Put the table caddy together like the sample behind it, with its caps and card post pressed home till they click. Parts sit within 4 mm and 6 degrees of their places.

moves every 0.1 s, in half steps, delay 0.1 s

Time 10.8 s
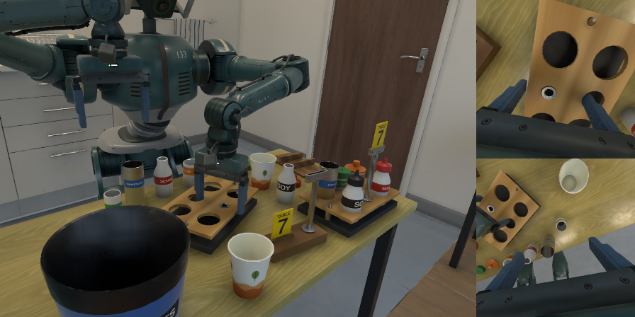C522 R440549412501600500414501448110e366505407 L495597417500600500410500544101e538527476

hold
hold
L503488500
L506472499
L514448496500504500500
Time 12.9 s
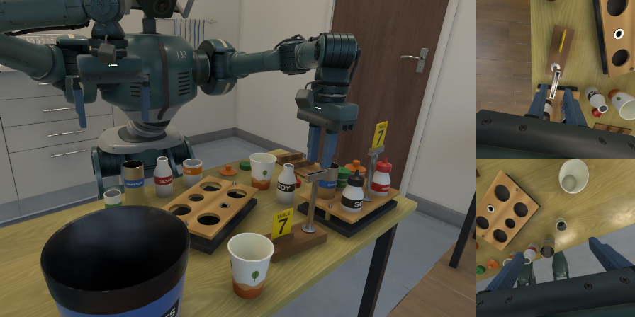C522 R440549412501600500414501448110e366505407 L545563405500600500446500584028e540516479

hold
L500504497
L498512496
L498532496
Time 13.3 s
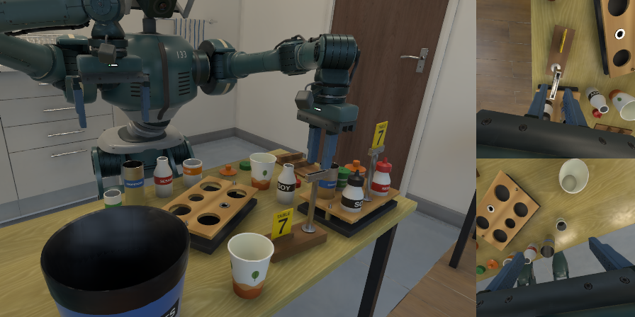C522 R440549412501600500414501448110e366505407 L545564405500600500446500584028e540517479

L500552497
L501570498
L500576500
L500570500
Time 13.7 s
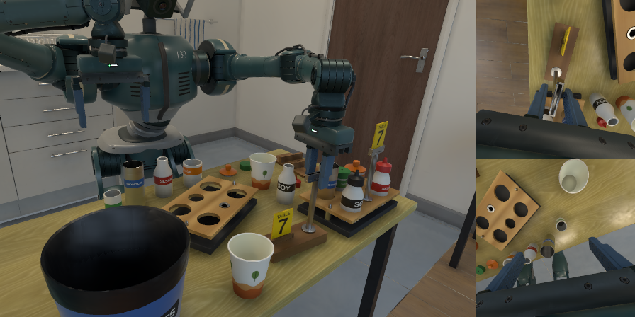C522 R440549412501600500414501448110e366505407 L545576404500600500446500584028e541522479

L500556500e503524497
L500538500e500508497
L500520500e500502497
L500506500500500500500e500504497
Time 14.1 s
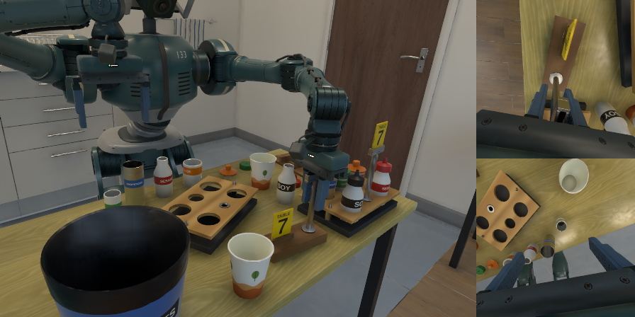C522 R440549412501600501414501448110e366505407 L545587404500600500446500584028e542527479

hold
L500500500
L500500500500500500472
hold
hold
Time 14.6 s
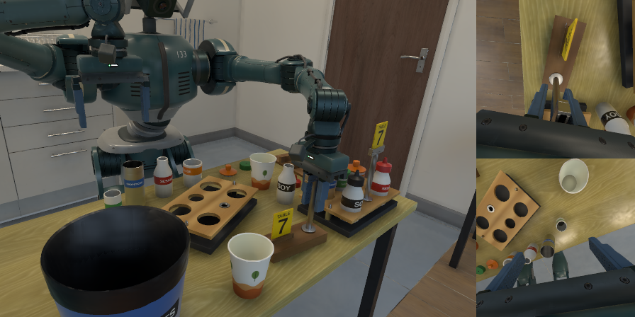C522 R440549412501600500414501448110e366505407 L545588404500600500446500584027e542528479

hold
hold
hold
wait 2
L500488500
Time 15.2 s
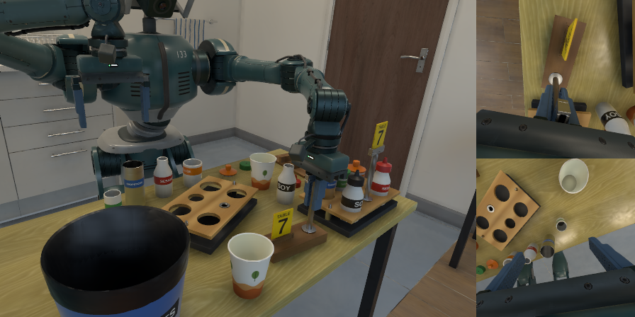C522 R440549412501600501414501448110e366505407 L545588404500600500446500584012e542528479

L500474500
L497452500500498500500
L489438504500496500500
L468436507500490500500
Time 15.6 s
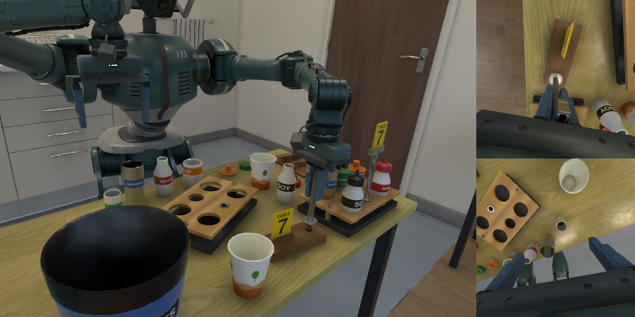C522 R440549412501600501414501448110e366505407 L544580404500600500445500584012e542525479

L444448514500482500500
L415468521500472500500e505472512
L392486527500464500500e502474510
L378498531502460501500
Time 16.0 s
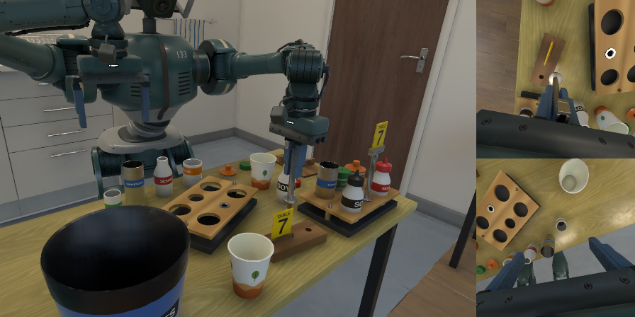C522 R440549412501600501414501448110e366505407 L530571408501600500432500574012e543519481

L377504533502458501500
L388506529502462501500
L407508524502470501500
L438508516499480502500
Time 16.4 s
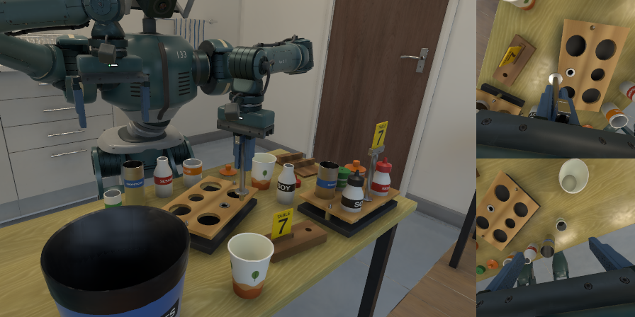C522 R440549412501600501414501448110e366505407 L505571414501600501414500551012e540516480

L464506509499488502500
L483502504502494501500
hold
L500500500
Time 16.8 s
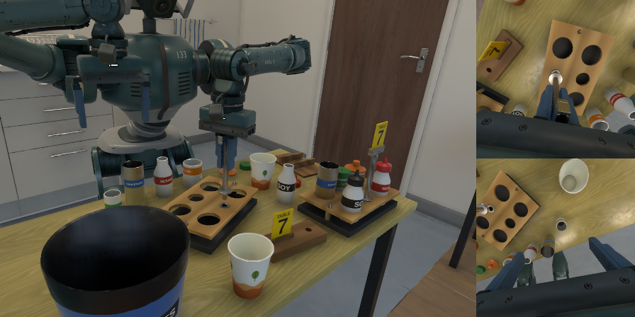C522 R440549412501600501414501448110e366505407 L497572416500600501410500544012e538516478

hold
hold
L502504501
L502508501
L503514500e502500501
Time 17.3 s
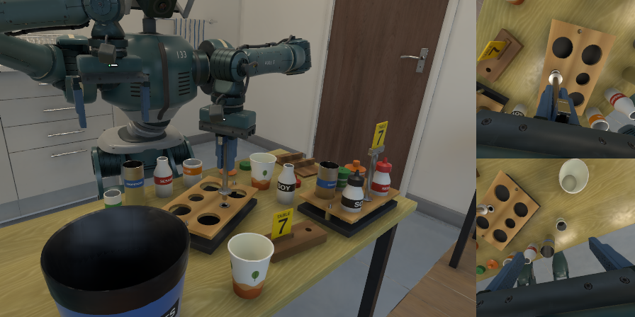C522 R440549412501600501414501448110e366505407 L498573416500600501410500544012e538516478

L503522500
L500526500
L500530500
L500530500
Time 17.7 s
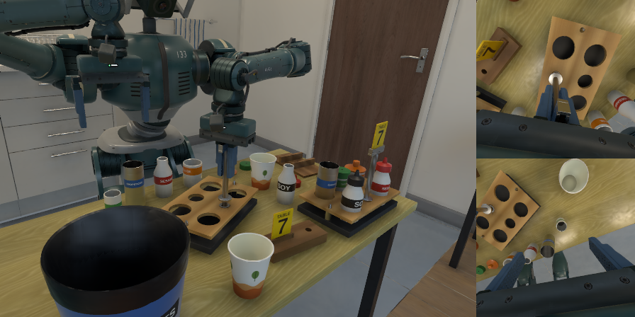C522 R440549412501600500414501448110e366505407 L498578416500600501410500544012e539518478

L501530498
L501526498
L501530498
L501536498500502500500
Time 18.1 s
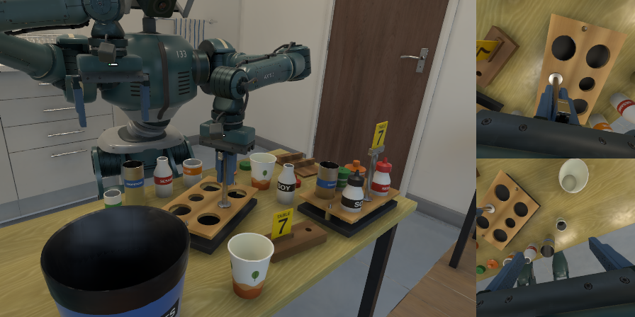C522 R440549413501600500414501448110e366505407 L498581417500600501410500544012e539520477

hold
L503520500500500500500
L503502500
L501496498
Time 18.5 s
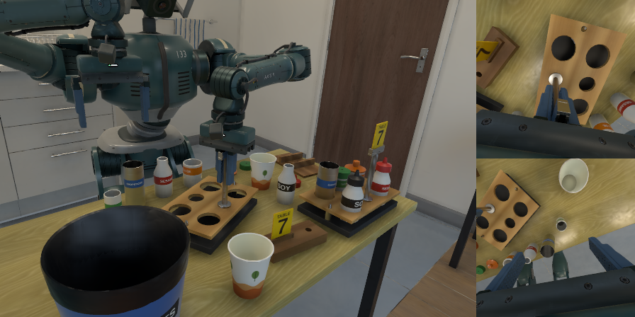C522 R440549412501600500414501448110e366505407 L498581416500600501411499545012e539520477

hold
L501494498
hold
hold
L501498498500500500516
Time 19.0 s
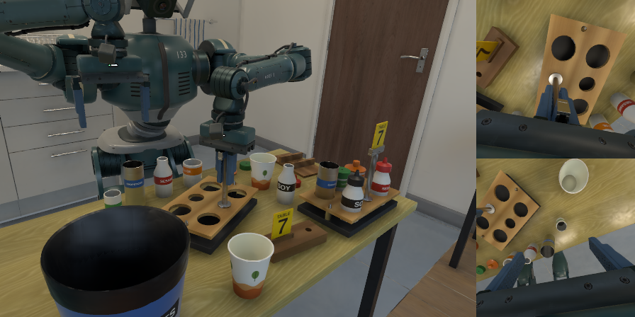C522 R440549412501600501414501448110e366505407 L498581416500600501411499545012e539521478

R502502501
R507506511 L501488498e497486500
R514514524500502500460 L500472500
R527524546500504500500 L499450502
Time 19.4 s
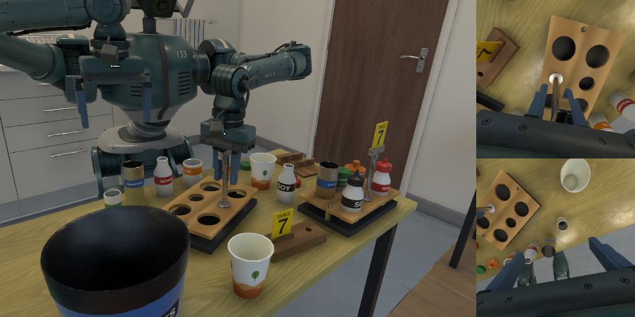C522 R441550414501600501414501449110e367505406 L498580416500600501411499545028e539519478

R540534564500506500500 L500434503
R552542582500508500500 L503420503
R558548593500510500500e586482494 L503414505
R560550597498510499500e598480501 L514430517501502498500
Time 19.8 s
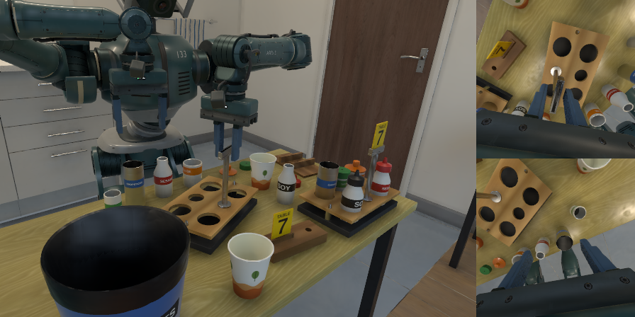C522 R451558429500600500412500453078e377504404 L498564417500600500411499545028e539513479

R560550597498508499500e607486506 L532454534501506498524
R560550600501508498500e615492515 L550482552500510500500
R560552597501510498500e617496522 L566508568499512502500e562504572
R555556587501508498500 L574530577500514500500e567516585
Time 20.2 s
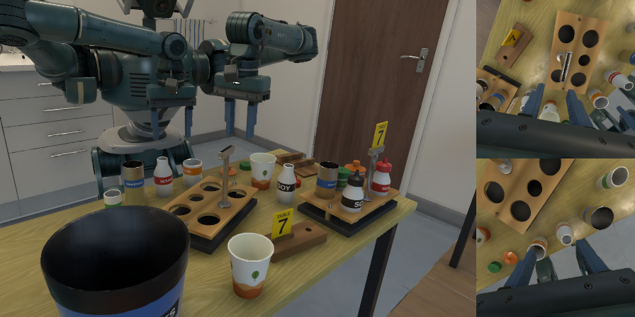C522 R463569451500600500409500459070e401500406 L506556425500600500413500550043e544509486

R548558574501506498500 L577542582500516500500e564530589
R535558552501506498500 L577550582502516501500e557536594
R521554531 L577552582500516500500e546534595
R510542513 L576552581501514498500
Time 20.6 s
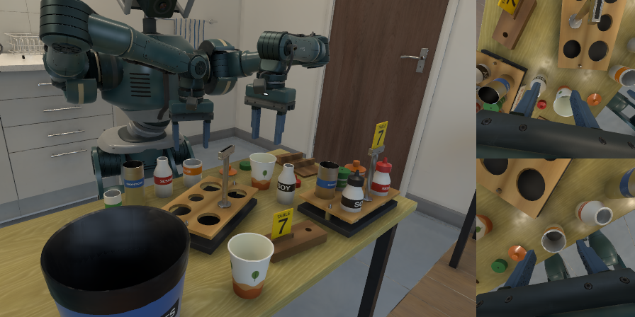C522 R472581465500600500407500464070e422503412 L523566444499600500420499560052e558514506

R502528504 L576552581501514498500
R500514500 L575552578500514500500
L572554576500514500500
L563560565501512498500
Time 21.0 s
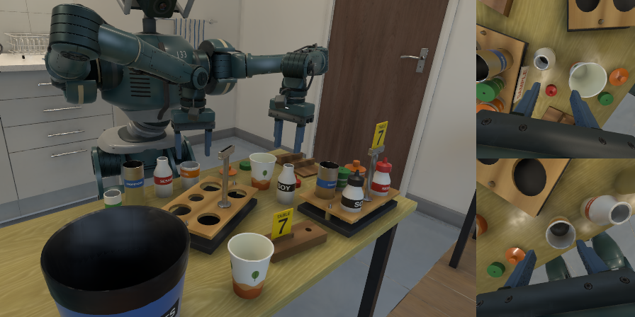C522 R473586466501600501407501464070e426506413 L539577461500600500427500568052e565523529

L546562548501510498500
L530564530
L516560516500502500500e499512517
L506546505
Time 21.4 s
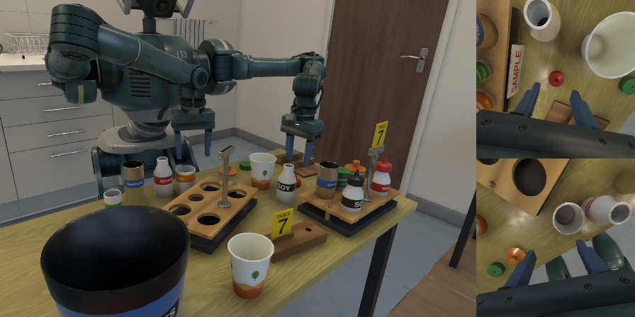C522 R473586466501600501407501464070e426506413 L548591471500600500431500572052e565529543

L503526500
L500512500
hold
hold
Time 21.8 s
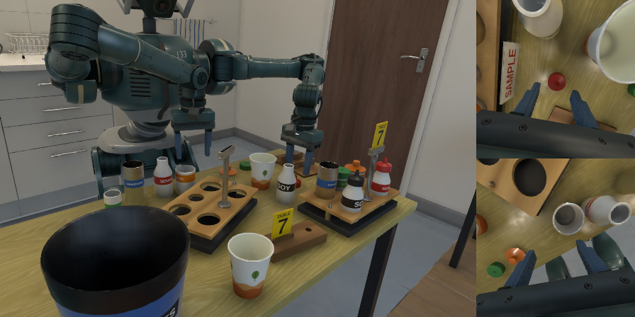C522 R473586466501600501407501464070e426506413 L548596471500600500431500572052e565530543

hold
R500500497500492500500
R498498493500484500500
R496496486500470500500
R493494481499454502500
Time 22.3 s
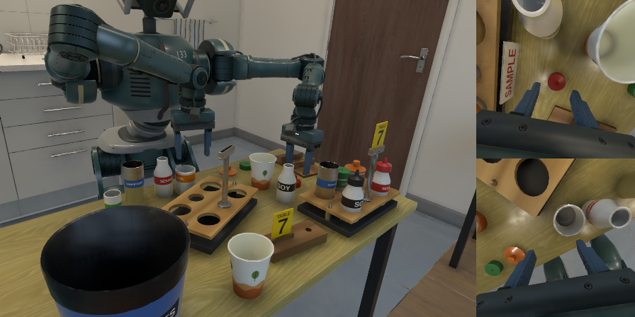C522 R473586465501600501409501458070e425506412 L548596471500600500431500572052e565530543

R494494476499442502500
R493496474500434500500
R492498472500432500500
R491500474499432502500e476504488
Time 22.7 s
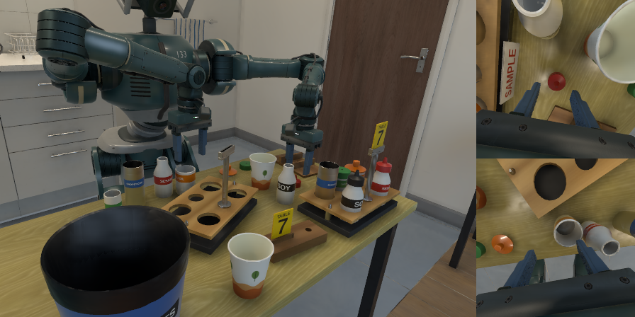C522 R471585460501600500434501425070e421509409 L548596471500600500431500572052e565530543

R492502475499438502500
R492504478499448502500
R494506485500464500500
R498504490500476500500
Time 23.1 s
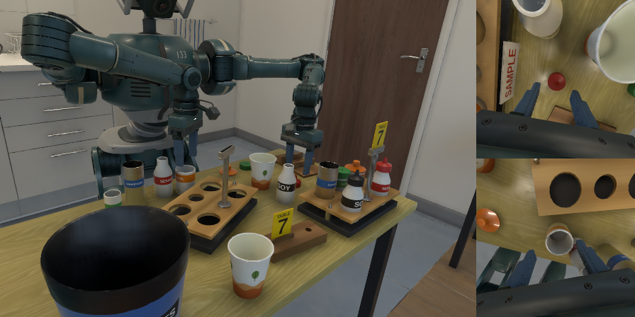C522 R469585455500600500474500404070e416511406 L548596471500600500431500572052e565530543

hold
hold
R500500500500500500500
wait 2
R500504500
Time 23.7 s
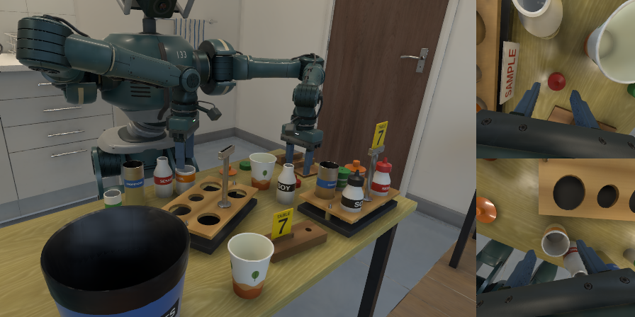C522 R469586454500600500484500401070e415512405 L548596471500600500431500572052e565530543

R500508500
R500518500
R500528500
R500532500500498500500
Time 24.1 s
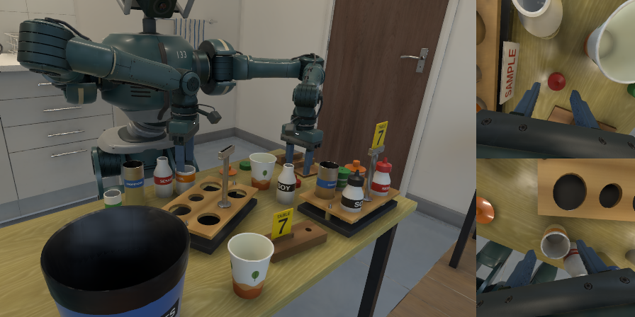C522 R469589454500600500484500401070e415513405 L548596471500600500431500572052e565530543

R500530500
R500522500
R500512500
hold
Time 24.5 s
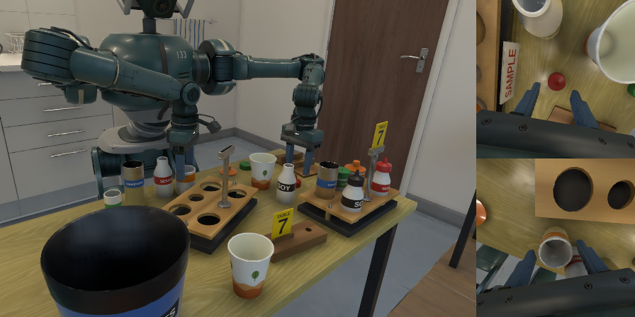C522 R469594454500600500485500401070e417516405 L548596471500600500431500572052e565530543

R500502500
R500500500500500500472
hold
R500500500
hold
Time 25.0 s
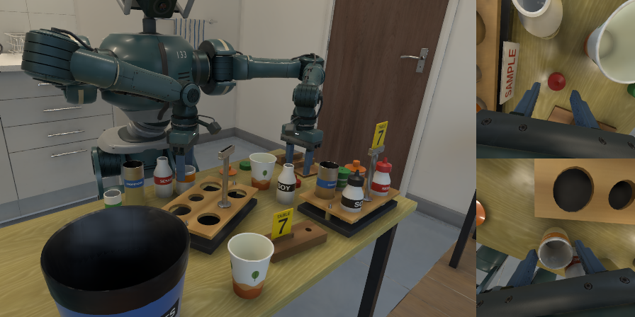C522 R469595454500600500485500401060e417517405 L548596471500600500431500572052e565530543

hold
hold
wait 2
R500490500
R500474500500502500500
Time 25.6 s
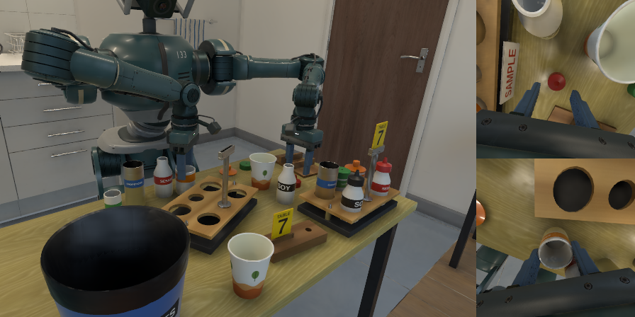C522 R469595454500600500485500401053e417517405 L548596471500600500431500572052e565530543

R504450498500508500500
R508430494500516500500e486458507
R517424486502530501500e488456508
R527428481502546501500e494460511
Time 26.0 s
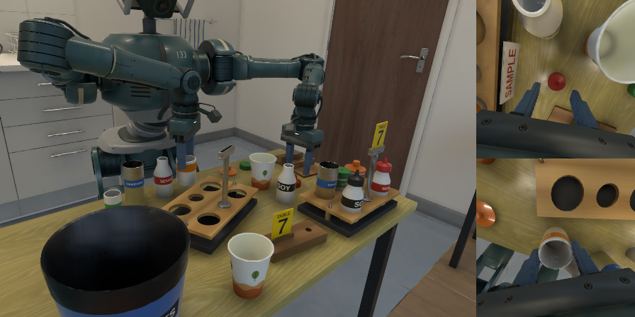C522 R470585453500600500479500402053e415511406 L548596471500600500431500572052e565530543

R536450475500564500500
R543474471498576499500
R544498466500578500500
R544514466500576500500
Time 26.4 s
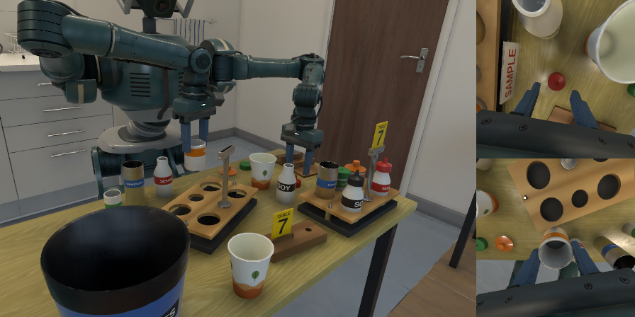C522 R477574447500600500438500422053e415505408 L548596471500600500431500572052e565530543

R537520471498568499500e521500509
R530520476498556499500e516498508
R521516484498538499500
R512512492500522500500
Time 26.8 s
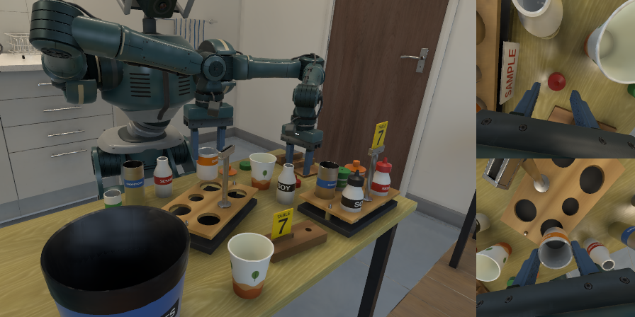C522 R485577441500600500407500462053e420505410 L548596471500600500431500572052e565530543

R505506497
hold
hold
hold
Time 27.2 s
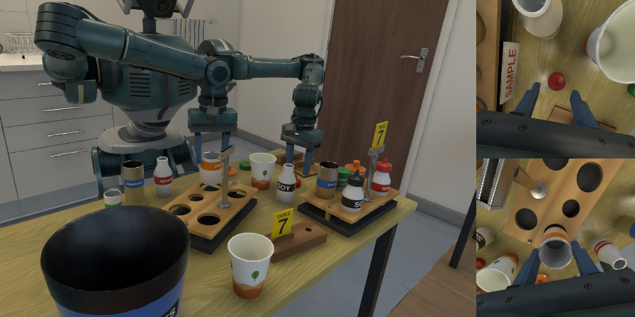C522 R487579440500600500404500472053e421506410 L548596471500600500431500572052e565530543

hold
R500500500500502500500
R500502500500506500500
R500504497498508499500
R500510497498508499500
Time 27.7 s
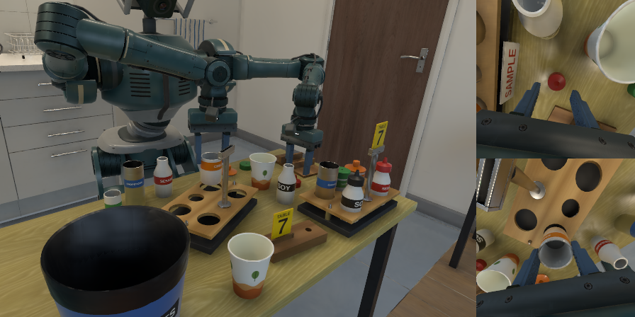C522 R487579440500600500403500474053e421506410 L548596471500600500431500572052e565530543

R501518498500506500500
R500524500500504500500
R500528500
R500530500
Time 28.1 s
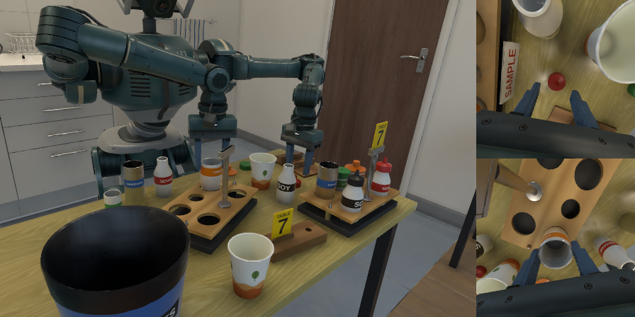C522 R487584439500600500402500478053e422507410 L548596471500600500431500572052e565530543

R500528500
R500524500
R500518500
R500512500500500500513
